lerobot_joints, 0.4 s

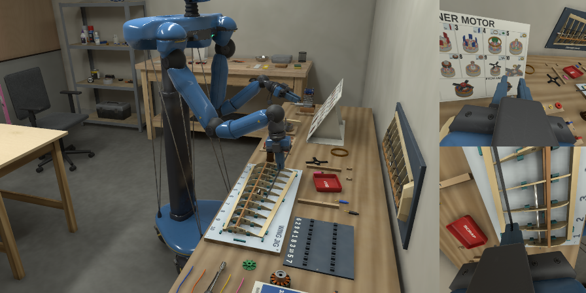R joints 2 33 86 2 -110 76, 637 -230 86, 15 3 -99, -96 -22 -15, 4. L joints 33 -15 144 34 -67 -27, 467 330 206, 94 0 -34, 0 -100 0, 24. Torso joints 627. Base. Camera 1177 -1472 752, -52 76 -40, 83 55 -2
{"right_j1.pos": 2.3, "right_j2.pos": 33.0, "right_j3.pos": 85.6, "right_j4.pos": 2.4, "right_j5.pos": -110.3, "right_j6.pos": 75.8, "right_grip.pos": 4, "left_j1.pos": 32.7, "left_j2.pos": -15.1, "left_j3.pos": 144.2, "left_j4.pos": 33.6, "left_j5.pos": -66.6, "left_j6.pos": -27.3, "left_grip.pos": 26, "t1.pos": 627.2, "forward.pos": 0.0, "left.pos": 0.0, "turn_left.pos": 0.0}

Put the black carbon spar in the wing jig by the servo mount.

{"right_j1.pos": 12.4, "right_j2.pos": 38.2, "right_j3.pos": 76.9, "right_j4.pos": 3.1, "right_j5.pos": -109.7, "right_j6.pos": 66.3, "right_grip.pos": 0, "left_j1.pos": 32.7, "left_j2.pos": -15.1, "left_j3.pos": 144.2, "left_j4.pos": 33.5, "left_j5.pos": -66.6, "left_j6.pos": -27.3, "left_grip.pos": 26, "t1.pos": 627.2, "forward.pos": 0.1, "left.pos": 0.0, "turn_left.pos": 0.0}
